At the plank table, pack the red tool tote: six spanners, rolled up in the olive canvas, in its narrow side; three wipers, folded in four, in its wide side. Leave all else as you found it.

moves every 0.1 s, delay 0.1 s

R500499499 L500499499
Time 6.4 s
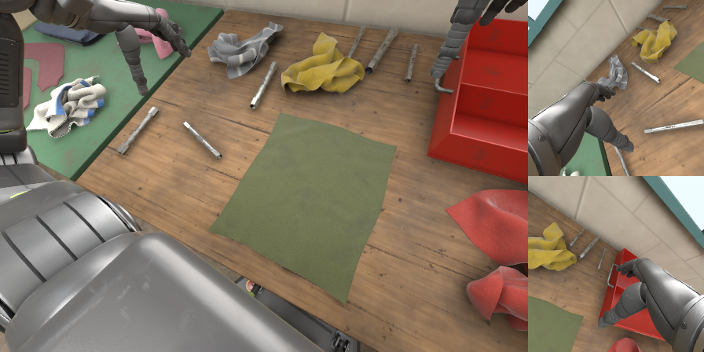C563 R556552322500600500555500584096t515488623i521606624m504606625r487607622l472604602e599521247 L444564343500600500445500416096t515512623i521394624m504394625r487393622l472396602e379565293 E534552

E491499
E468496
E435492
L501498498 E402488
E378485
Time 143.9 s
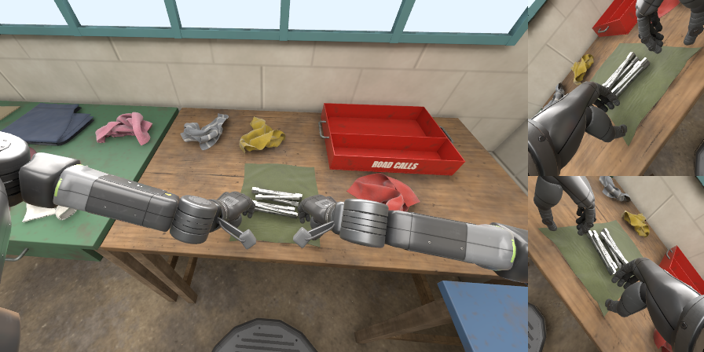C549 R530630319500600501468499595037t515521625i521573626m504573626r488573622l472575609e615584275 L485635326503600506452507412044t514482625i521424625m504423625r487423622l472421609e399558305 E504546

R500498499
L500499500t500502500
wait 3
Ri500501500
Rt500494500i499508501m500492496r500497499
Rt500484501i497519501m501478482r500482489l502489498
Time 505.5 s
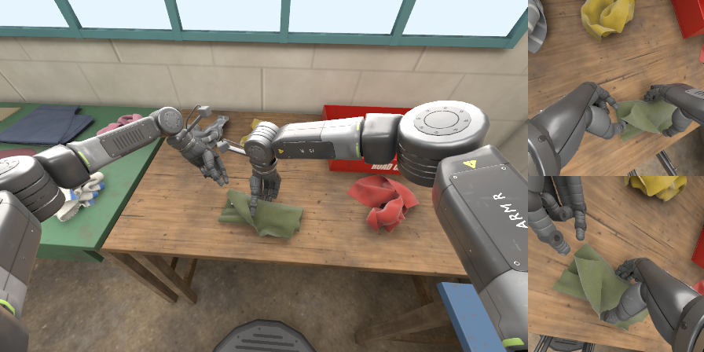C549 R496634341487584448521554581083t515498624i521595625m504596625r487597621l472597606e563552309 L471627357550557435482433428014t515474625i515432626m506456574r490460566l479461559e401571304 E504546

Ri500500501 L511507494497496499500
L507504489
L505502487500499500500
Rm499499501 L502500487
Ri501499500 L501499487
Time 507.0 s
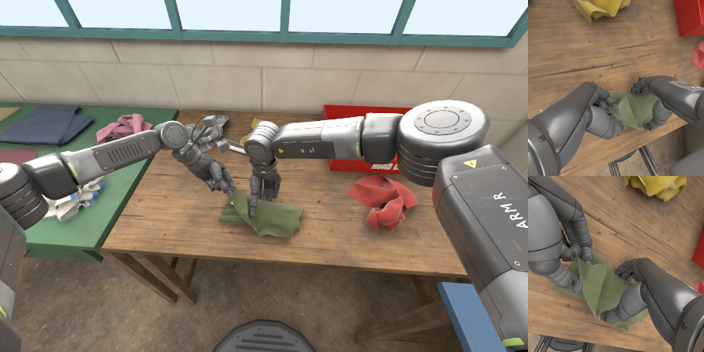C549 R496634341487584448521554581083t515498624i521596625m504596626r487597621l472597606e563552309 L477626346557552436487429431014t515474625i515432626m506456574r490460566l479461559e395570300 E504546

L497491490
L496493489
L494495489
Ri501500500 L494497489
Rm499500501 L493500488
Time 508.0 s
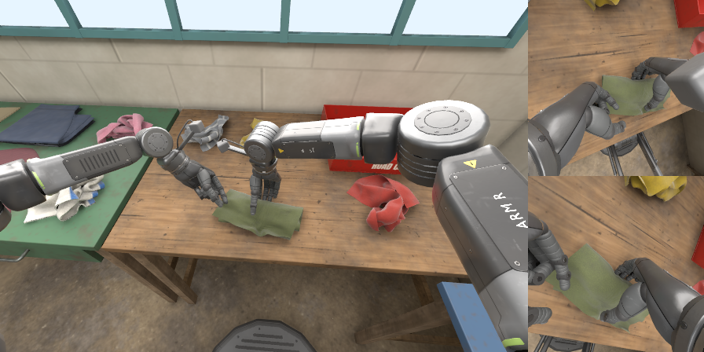C549 R496634341487584448521554581083t515498624i522596625m504596625r487597621l472597606e563552309 L471624336557552436487429431014t515474625i515432626m506456574r490460566l479461559e387567292 E504546

L494507490
L494507490
Rm501499500 L493506491
Ri499500500 L491503491501501501500
L488496491504503502500
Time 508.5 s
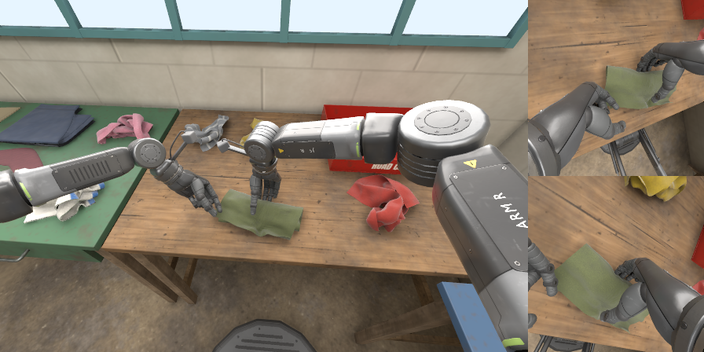C549 R496634341487584448521554581083t515498624i522596625m504596626r487597621l472597606e563552309 L467628331557552436486429431014t515474625i515432626m506456574r490460566l479461559e383568288 E504546

L485489492506504503500
L482483493507505504500
L482481493507505505500
L485483495506504504500
L490488496504503502500
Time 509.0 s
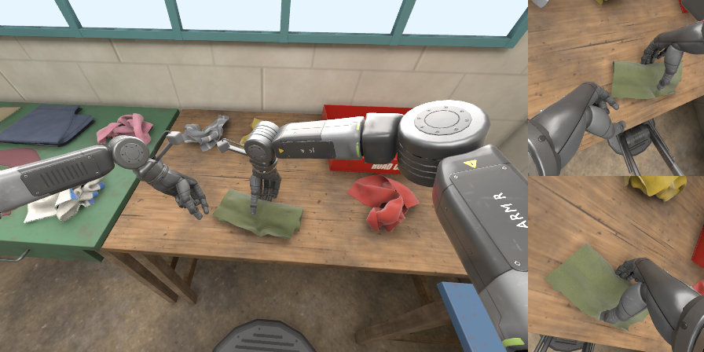C549 R496634341487584448521554581083t515498624i521596625m504596625r487597621l472597606e563552309 L458623328550561438485436425014t515474625i515432626m506456574r490460566l479461559e377564282 E504546

L496494497502502501500
hold
Rm499499499 L501499499
hold
hold
R501499498501500500500
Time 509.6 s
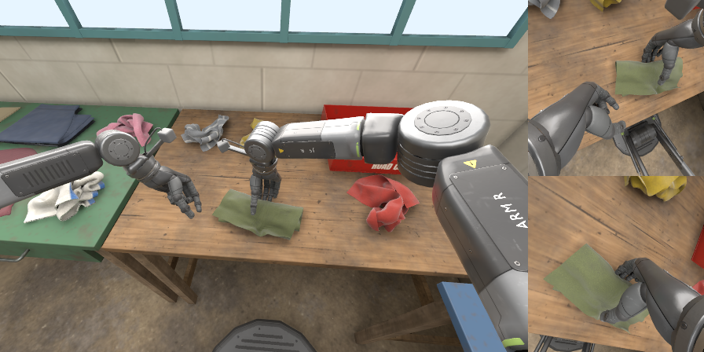C549 R496634341487584448521554581083t515498624i521596625m504596625r487597621l472597606e563552309 L455620327546564439484438423014t515474625i515432626m506456574r490460566l479461559e376563280 E504546

R501500498503500500500m500500501
R501500497505500499500
R500501496507500498500t500499500
R500501495509500498500m501500500
R500502495510500498500e495489500
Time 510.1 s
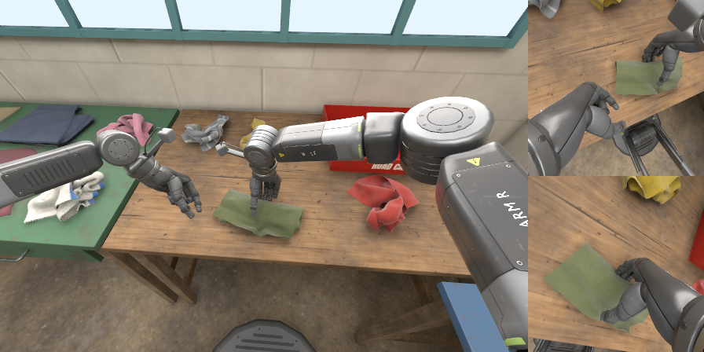C549 R496635341488588453522548585084t515498624i521596625m503596625r487597621l472597606e563550309 L455621327546564439484438423014t515474625i515432626m506456574r490460566l479461559e376563280 E504546

R500502495510500498500e494490500
R499502495510500497500e496498500
R500503495511500497500e500505500
R500503496511500498500e500505500
R500503496510500498500i501500500e497509501
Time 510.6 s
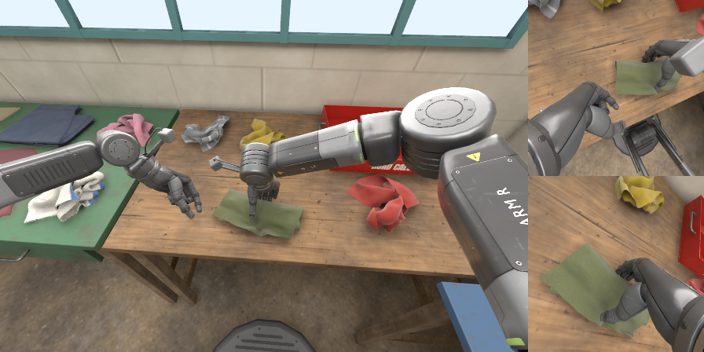C549 R495637339493595470524531592085t515497624i521597625m504597625r487597621l472597606e562548309 L456621327546564439484438423014t515474625i515432626m506456574r490460566l479461559e376563280 E504546

R500504496510500497500t500502500i501499500r500498500e497512501
R500504497511500497500t500501500i500499500r500499500e495510501
R500503497511500498500t500501500r500498500
R501503497509500498500m500499500r501500500l500499500
R500502497508500498500e495507500
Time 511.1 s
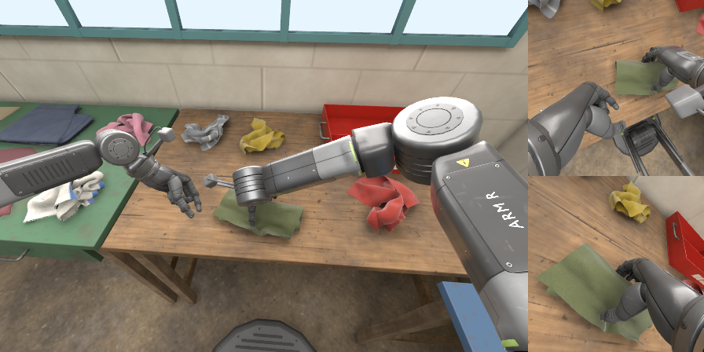C549 R495639339497599489525511596083t515498624i521596625m504596625r487596621l472597606e561551310 L455620327546564439484438423014t515474625i515432626m506456574r490460566l479461559e376563280 E504546

R500502498506500498500r500501500e499511500
R501501498504500499500
hold
R501499499
Rm499499500
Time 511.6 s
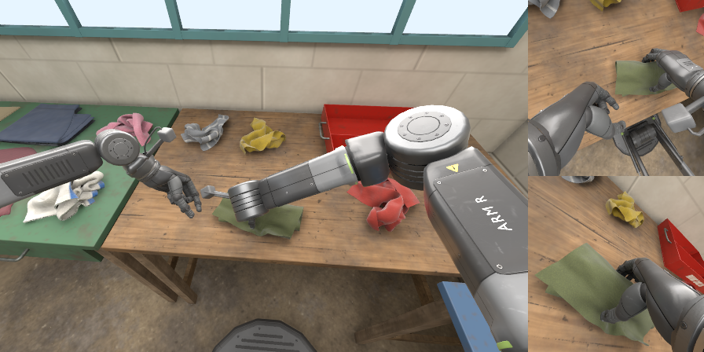C549 R495640338500600498525502597083t515498624i521596625m504596625r488596621l472596606e560554310 L456620327546564439484438423014t515474625i515432626m506456574r490460566l479461559e376563280 E504546

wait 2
R501500500501500500500t500504500i500497500r500495500l500496502
R501500501503500500500t500513501i500493501m500496500r500494500l500495502
R502500502t501522500i500488501m501493500r500494500
R502500502t501524499i500487501m501492500r500495500l500496502
R502500502t501519498i500487500m500492500r500495500l500496501
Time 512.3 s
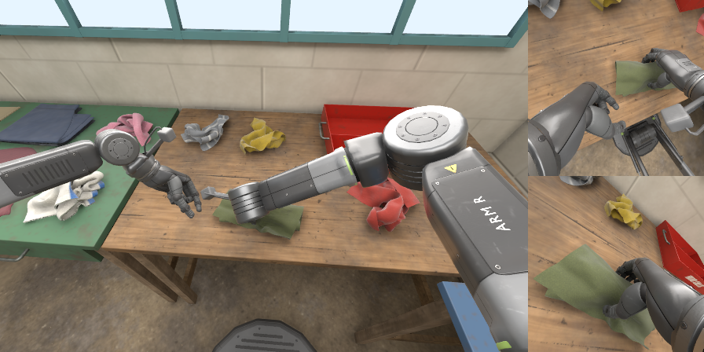C549 R495640339500600501525499597064t515511625i521589626m504591625r487590621l472592608e559554310 L456620327546564439484438423014t515474625i515432626m506456574r490460566l479461559e376563280 E504546

R502500502t501519497i500486499m500491500r500493500l500494501
R502500503t501519497i500486499l500495500
R502500503t501520497i500485499m500492499r500494500l500496500
R502500503t501522497m500492499r500494500l500497500
R502499503
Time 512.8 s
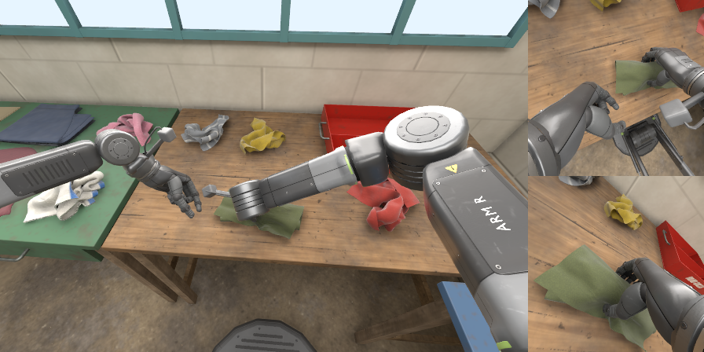C549 R496640341500600501525499597060t516511625i521586626m504586625r487585622l472584609e560554310 L456620327546564439484438423014t515474625i515432626m506456574r490460566l479461559e376563280 E504546

R502499502t501523496i499486499l500498500
R502499502
R502500503
R502500503t500524496i500485499m500493499r500495500l500499500
R502500503
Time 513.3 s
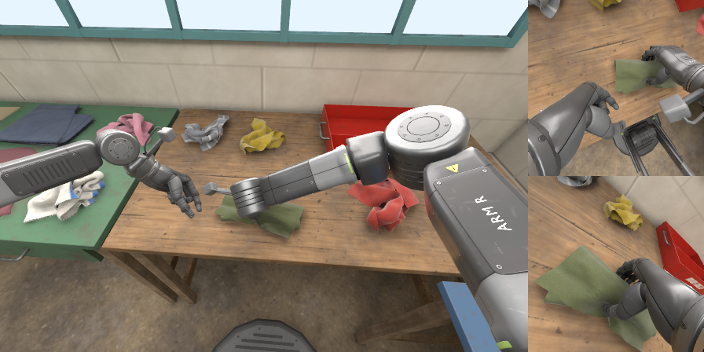C549 R496640342500600501525499597059t516511624i520586625m504584625r487583622l472581609e560554310 L456620327546564439484438423014t515474625i515432626m506456574r490460566l479461559e376563280 E504546

R502500502t500525496l500499500
hold
hold
Rm501493499l500499500
Rt501517496i500486498m500492499r500493500l500493500
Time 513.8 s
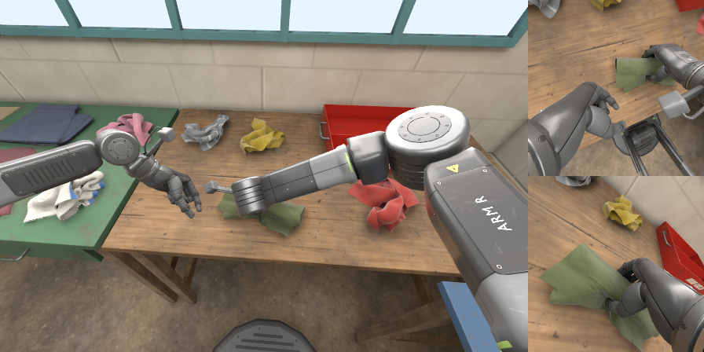C549 R496640343500600501525499597041t516523623i521579625m504579624r487579622l472581609e560554310 L456620327546564439484438423014t515474625i515432626m506456574r490460566l479461559e376563280 E504546

R501499499r500493500
Rr500493500
Rt500514497m500494500l500498500
Rt500512498i500490499m500495500r501495499l500498500
Rt499509499i500492500m500496500r501497499
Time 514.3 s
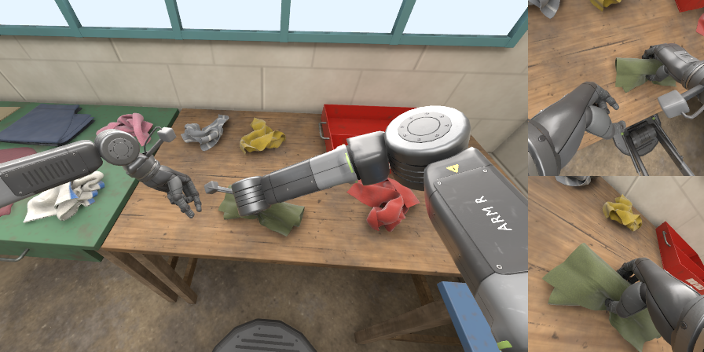C549 R497640343500600501525499597039t516522624i521577625m504576625r487575622l472574609e560554310 L456620327546564439484438423014t515474625i515432626m506456574r490460566l479461559e376563280 E504546

Rt499507499i500494500l500498500
Rt499505499m500498500
Rt499504499i500496499r500499500l500498500
Rt499507499i500494499
Rt500513498i500492499m501496500r500498500
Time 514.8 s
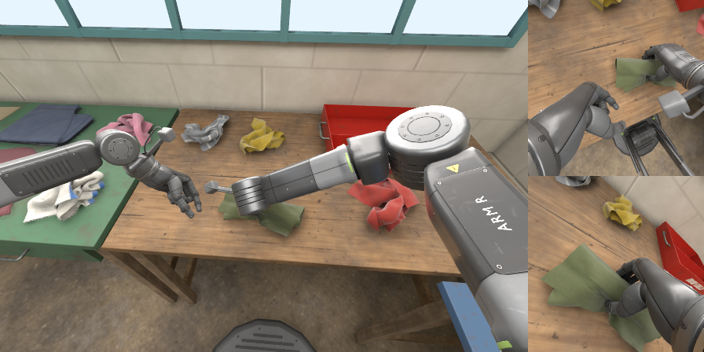C549 R497640343500600501525499597041t516520624i521576625m504575625r488574622l472572609e560554310 L455620327546564439484438423014t515474625i515432626m506456574r490460566l479461559e376563280 E504546

Rt501520496i500488498m501494499r500497499
hold
Rt501522494i500487497m500494498
Rt501523494i500486497m500493498
hold
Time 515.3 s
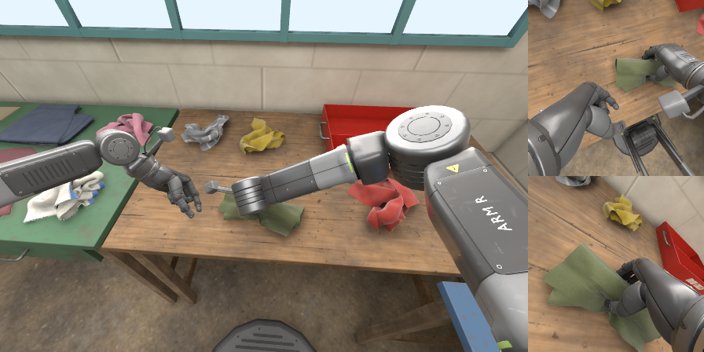C549 R497640343500600501525499597039t516521624i521575625m504574625r487573621l472571609e560554310 L455620327546564439484438423014t515474625i515432626m506456574r490460566l479461559e376563280 E504546

hold
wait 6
R501497499
R501494499
R500492499
R501493499r500498500l500499500
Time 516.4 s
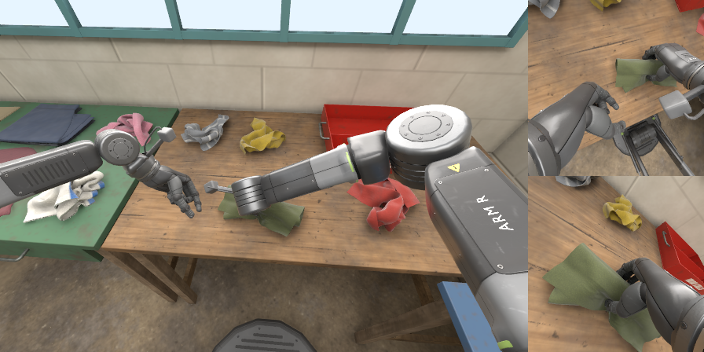C549 R497639343500600501525499597037t516522624i521573625m504574625r487572621l472571609e560554310 L456620327546564439484438423014t515474625i515432626m506456574r490460566l479461559e376563280 E504546

R501494500t501518495i499489498l500498500
R501493501t501517495m500494499r500499500l500498500
R501492500t501517495i500490498r500498500l500498500
R501492499t500515496i500491499m500496500l500497500
R501491499i500491499m500497500
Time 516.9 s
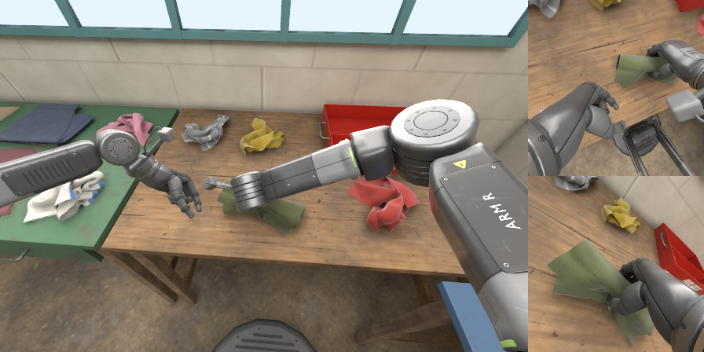C549 R496636343500600501525499597021t517531622i521568624m504567624r488570621l472570609e561552310 L456620327546564439484438423014t515474625i515432626m506456574r490460566l479461559e376563280 E504546

R501491499t500516495i500490498m500497499r500498500l500496500
R501493499t500518495i500489498
R501496499500500499500m500497500
Rr500498500l501497500
Rt501519494i499489498m500497500l501496500
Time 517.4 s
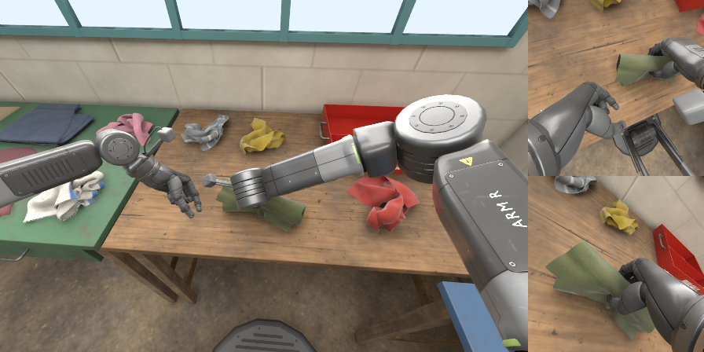C549 R497634343500600501525499597020t517530623i521566625m504565624r488567621l472568609e561550310 L456620327546564439484438423014t515474625i515432626m506456574r490460566l479461559e376563280 E504546

Rt501520493i499489497m500497499
Rr500498500
Ri500489497l500496499
R500497499
Rr500498500
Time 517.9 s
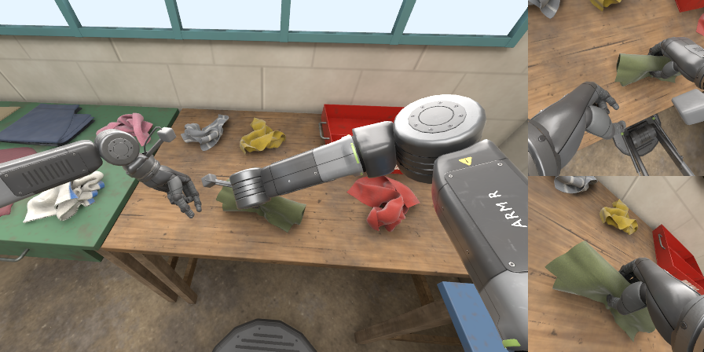C549 R497634343500600501525499597019t517530623i521565624m504563624r488565621l472566610e561550309 L456620327546564439484438423014t515474625i515432626m506456574r490460566l479461559e376563279 E504546

R501495499l501498500
R501494499
R501493499r500498500
R501492499
R501491499
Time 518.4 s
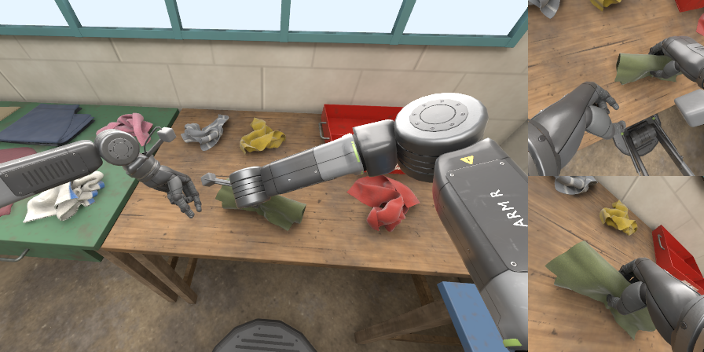C549 R496633343500600501525499597018t517530623i521565624m504563624r487563621l472566610e561550309 L456620327546564439484438423014t515474625i515432626m506456574r490460566l479461559e376563279 E504546

R501491499r500498499
R501491499
R501491499
R500491499m500498500
R501491499
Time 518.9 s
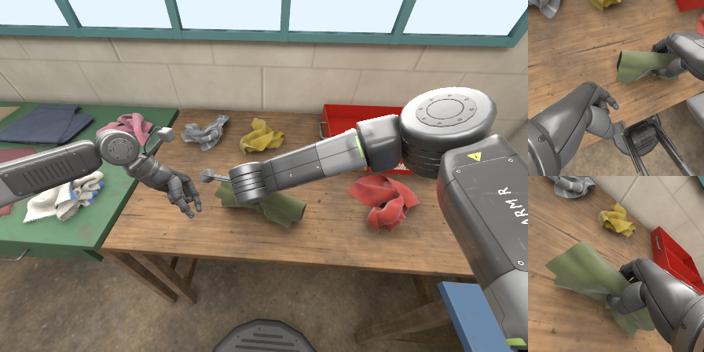C549 R497630343500600501525499597018t517531623i521565624m504562623r487562621l472566610e562547309 L456620327546564439484438423014t515474625i515432626m506456574r490460566l479461559e376563279 E504546

R501491499i499490498
R501491499
R501492499t500520493
Ri500489497l501497500
hold
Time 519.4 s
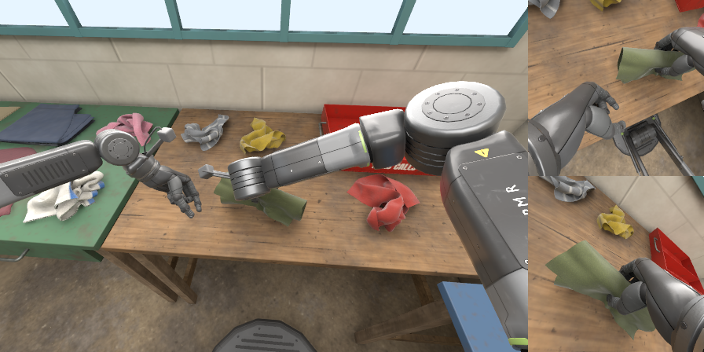C549 R496626343500600501525499597018t517531623i521565624m504562624r487562621l472566610e562545309 L456620327546564439484438423014t515474625i515432626m506456574r490460566l479461559e376563279 E504546

hold
Rl501497499
hold
hold
hold
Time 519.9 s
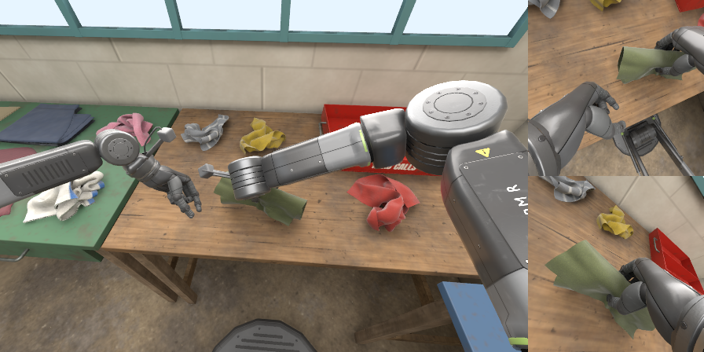C549 R497626343500600501525499597018t517531623i521564624m504562624r487562621l472565610e562545309 L455620327546564439484438423014t515474625i515432626m506456574r490460566l479461559e376563279 E504546

hold
R501496499
R502495500
R504492501500500499500
R506490502500499498500
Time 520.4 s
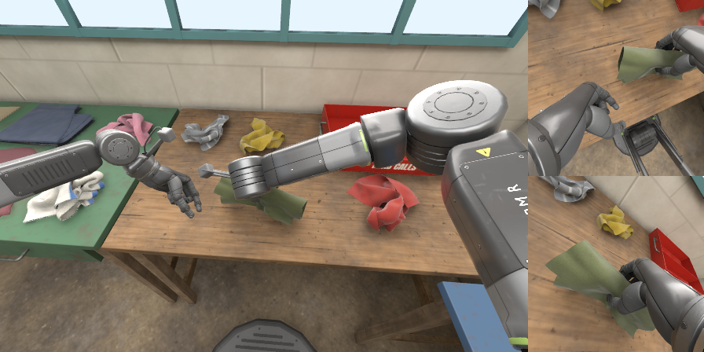C549 R497626343500600501525499597017t517531623i521564624m504562624r487562621l472565609e562545309 L456620327546564439484438423014t515474625i515432626m506456574r490460566l479461559e376563279 E504546

R507488502
R507487503499499498500
R507487503
R508487503499500498500
R510488504499499498500
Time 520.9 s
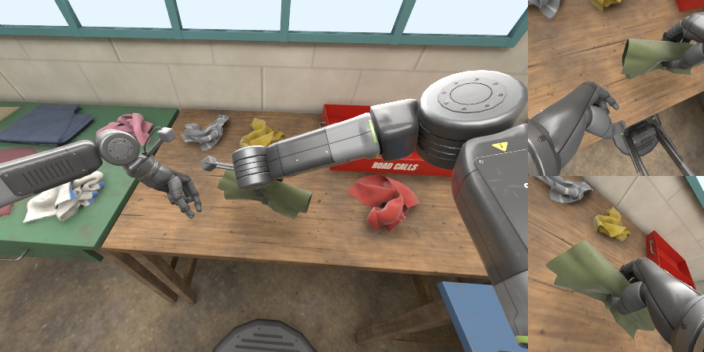C549 R500621345503600500524500597017t517531623i521564624m504562624r487562621l472565609e565542308 L456620327546564439484438423014t515474625i515432626m506456574r490460566l479461559e376563279 E504546

R512488506
R514489507500499499500
R516489508500499499500
R517490508500499499500
R518490509500498499500
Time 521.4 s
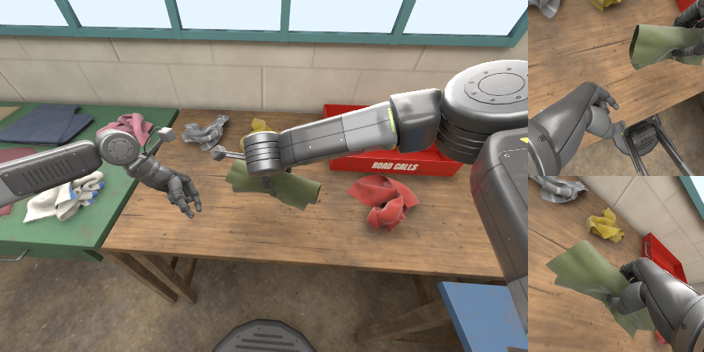C549 R506617348505600499522500598017t517531623i521564624m504562624r487562621l472565609e570538307 L455620327546564439484438423014t515474625i515432626m506456574r490460566l479461559e376563279 E504546

R517490509
R518490510500499499500
R518490510500499499500
R518490509
R519491510500498500500
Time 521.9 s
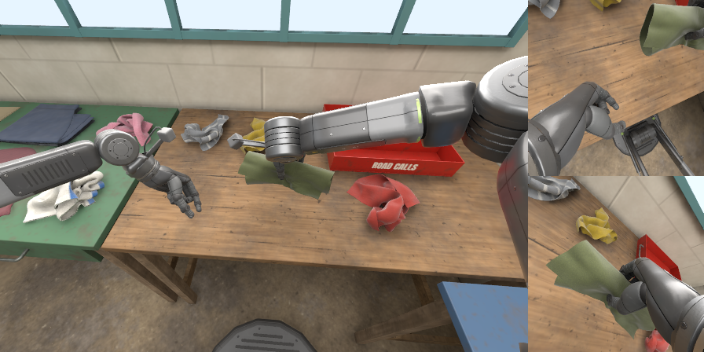C549 R515613354507600498519500598017t517531623i521564624m504562624r487562621l472565609e577536305 L455620327546564439484438423014t515474625i515432626m506456574r490460566l479461559e376563279 E504546

R520493510
R522494511
R522495511501499500500
R523496512
R523496512500499499500
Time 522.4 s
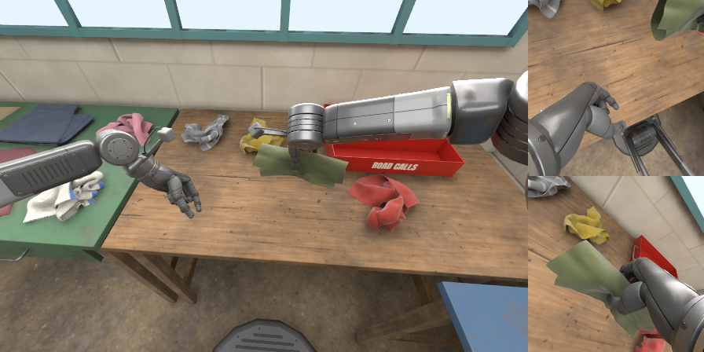C549 R525611360507600499517500599017t517531623i521564624m504562624r487562621l472565609e585535302 L455620327546564439484438423014t515474625i515432626m506456574r490460566l479461559e375563279 E504546

R523496512500499499500
R522496512
R523496511500499500500
R523497511
R524497512500499500500
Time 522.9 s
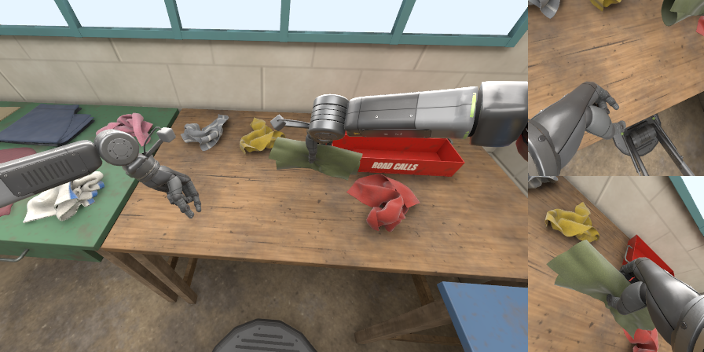C549 R537610367507600499515500599017t517531623i521564624m504562624r487562621l472565609e592536299 L455620327546564439484438423014t515474625i515432626m506456574r490460566l479461559e375563279 E504546

R524496512501499500500
R523496511501499500500
R523496511500499500500
R523496511500499500500
R523496511500499499500
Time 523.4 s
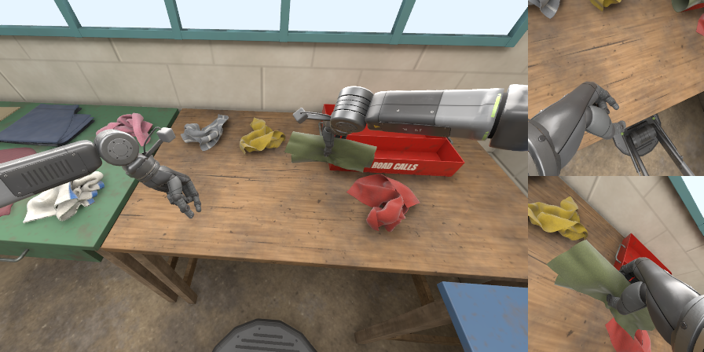C549 R549610373507600499514500599017t517531623i521564624m504562624r487562621l472565609e598538296 L455620327546564439484438423014t515474625i515432626m506456574r490460566l479461559e375563279 E504546

R523497511
R524497510501499500500
R524497509501498500500
R524497509
R524497510
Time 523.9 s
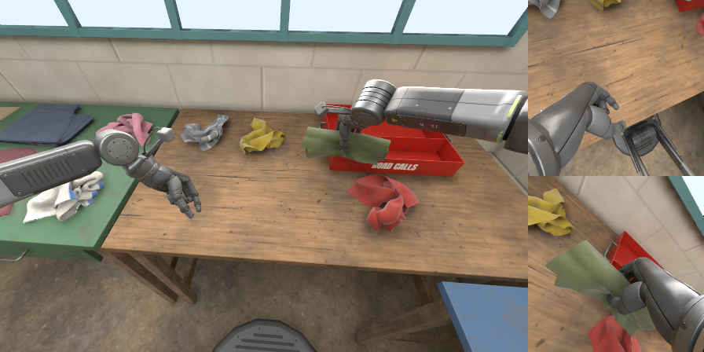C549 R561610379507600499511500599017t517531623i521564624m504562624r487562621l472565609e602539294 L455620327546564439484438423014t515474625i515432626m506456574r490460566l479461559e375562279 E504546

R524497510500499500500
R523497509
R524497509
R525496510501499499500
R524497510
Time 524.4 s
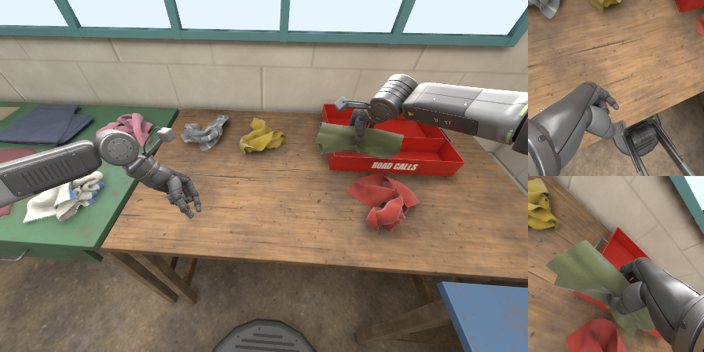C549 R573610385507600499510500600017t517531623i521564624m504562624r487562621l472565609e604542292 L455620327546564439484438423014t515474625i515432626m506456574r490460566l479461559e375562279 E504546

R522497509500499500500
R522497508500499500500
R521497507
R520498506
R518498504500499500500
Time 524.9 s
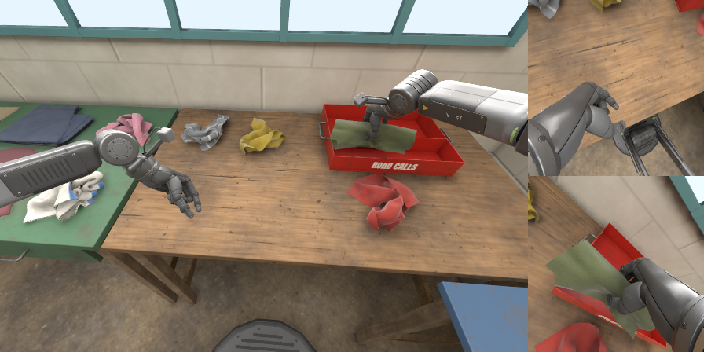C549 R585610390507600500508500600017t517531623i521564624m504562624r487562621l472565609e605545292 L455620327546564439484438423014t515474625i515432626m506456574r490460566l479461559e375562279 E504546

R517498504
R517498503
R517499503
R516498502
R514499501
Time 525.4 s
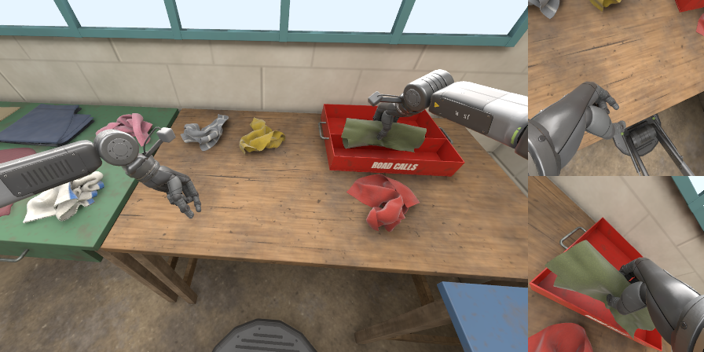C549 R595610392507600499507500600017t517531623i521564624m504562624r487562621l472565609e606547292 L455620327546564439484438423014t515474625i515432626m506456574r490460566l479461559e375562279 E504546

R512499501
R511500500
R509499500
R508499500
R505498500
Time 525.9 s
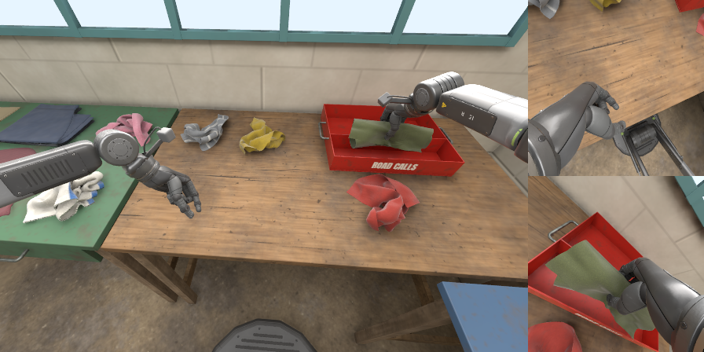C549 R601612393507600499507500600017t517531623i521564624m504562624r487562621l472565609e606550292 L455620327546564439484438423014t515474625i515432626m506456574r490460566l479461559e375562279 E504546

R503498499
hold
hold
hold
hold
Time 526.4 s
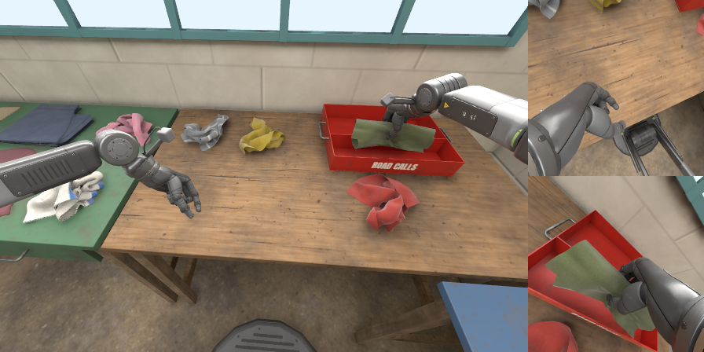C549 R603612393507600499507500600017t517531623i521564624m504562624r487562621l472565609e606550292 L455620327546564439484438423014t515474625i515432626m506456574r490460566l479461559e375562279 E504546

hold
R499496499
hold
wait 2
R500499499501499499500
R500502499502499499500
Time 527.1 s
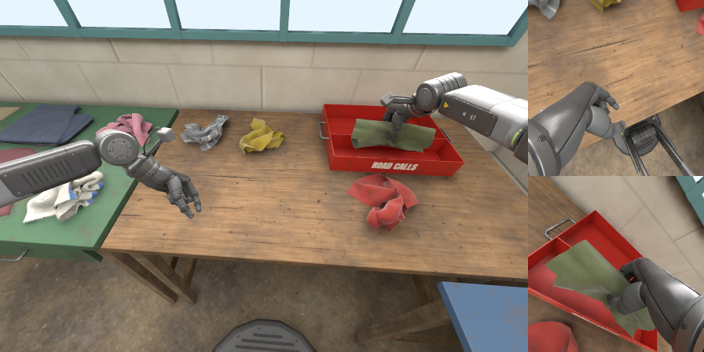C549 R603612393507600499507500600017t517531623i521564624m504562624r487562621l472565609e606550292 L455620327546564439484438423014t515474625i515432626m506456574r490460566l479461559e375562279 E504546

R501506500504500500500
R501508500505501500500
R502509500505500499500e502504499
R501509501505500499500e500503500
R501508501505500500500e501504499
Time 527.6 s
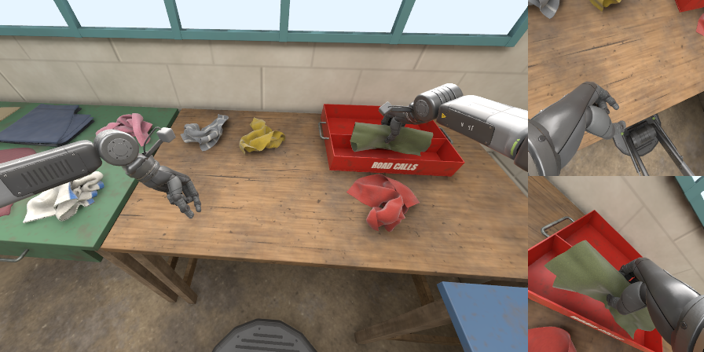C549 R603617394507600506507494600017t517531623i521564624m504562624r487562621l472565609e607552291 L455620327546564439484438423014t515474625i515432626m506456574r490460566l479461559e375563279 E504546

R501509501505500500500e501506499
R502508500506500499500e503505498
R502506500507500499500e504504497
R502506499507500499500e504505498
R501505500508500499500m500498499e504505496
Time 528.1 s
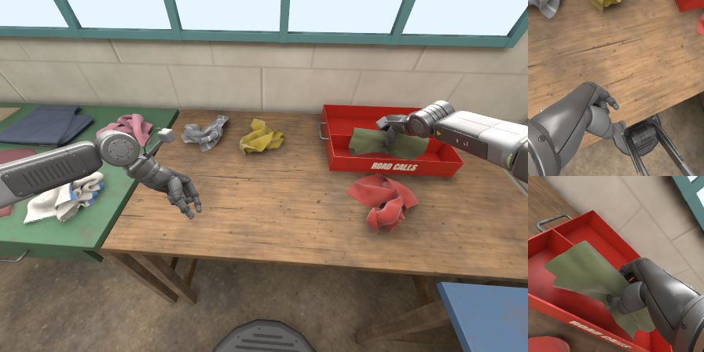C549 R604623396508598516507484598017t517531623i521564624m504562624r487561621l472565609e609555290 L455621327546564439484438423014t515474625i515432626m506456574r490460566l479461559e375563279 E504546

R501506499508500499500e504506497
R500507499507500500500e503508497
R501506500507500500500
R500506500507500499500
R500506499507500499500
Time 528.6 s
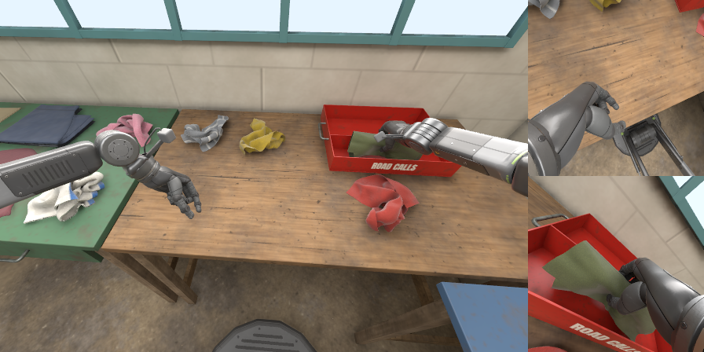C549 R605627397509596528507471595017t517531623i521564624m504561623r487561620l472565609e611559288 L455621327546564439484438423014t515474625i515432626m506456574r490460566l479461559e375563279 E504546

R500505499507500499500
R501503498506500499500t500521493
R501501498504500499500
hold
hold
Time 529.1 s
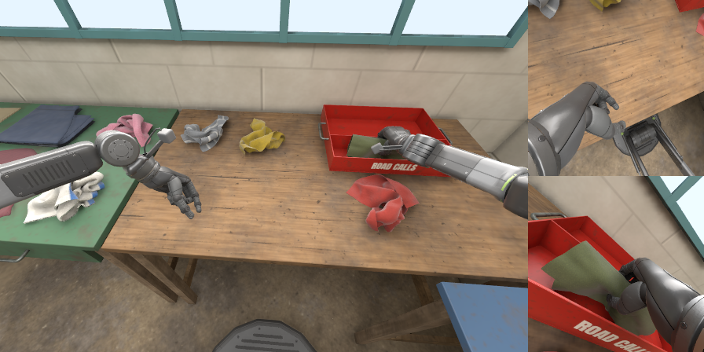C549 R605631397510592538506461592017t517531624i521564624m504561623r487561620l472565609e613567284 L455621327546564439484438423014t515474625i515432626m506456574r490460566l479461559e375563279 E504546

R499497499
hold
hold
hold
hold
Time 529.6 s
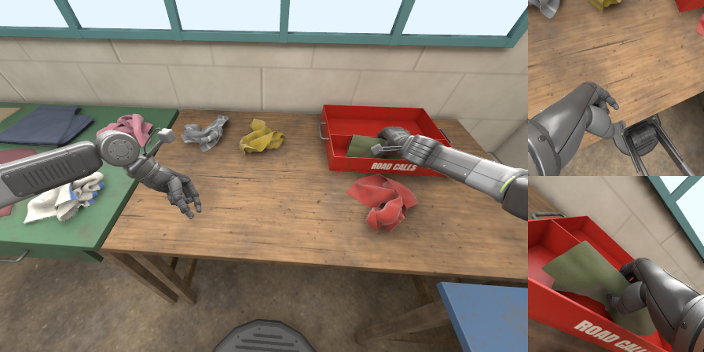C549 R605631397510592538506461592017t517531624i521564624m504561623r487561620l472565609e613568284 L455621327546564439484438423014t515474625i515432626m506456574r490460566l479461559e375563279 E504546

hold
R500499498
R500501498500500501500
R499503498499500501500
R499502498498499501500
R498502497495499500500
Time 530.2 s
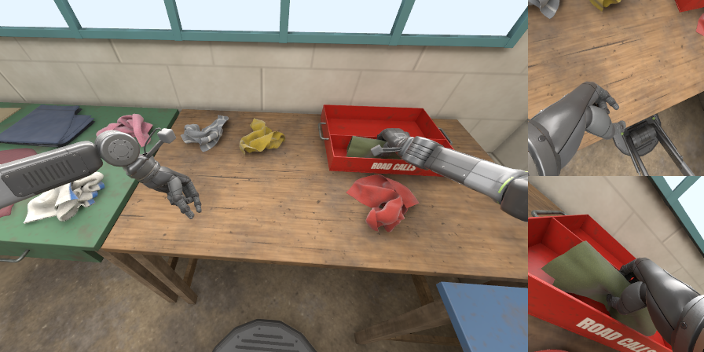C549 R605633397509592537507462592017t517531623i521564624m504561623r487561620l472565609e612568284 L455621327546564439484438423014t515474625i515432626m506456574r490460566l479461559e375563279 E504546

R500501496492500500500
R500500496491500501500
R501500496491500501500
R500500496491500500500
R500501496491500500500i499490498
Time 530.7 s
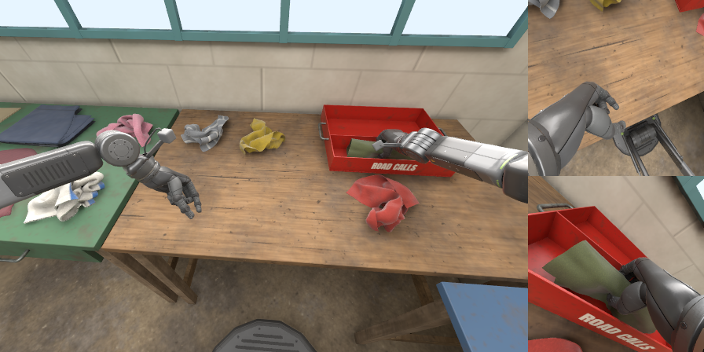C549 R605635395507597524506475597016t517531623i521564624m504561623r487561620l472565609e609560289 L455621327546564439484438423014t515474625i515432626m506456574r490460566l479461559e375563279 E504546

R500501496490501501500
R500502496490500501500
R500503496490500501500
R499503495490500501500
R499503496490500501500
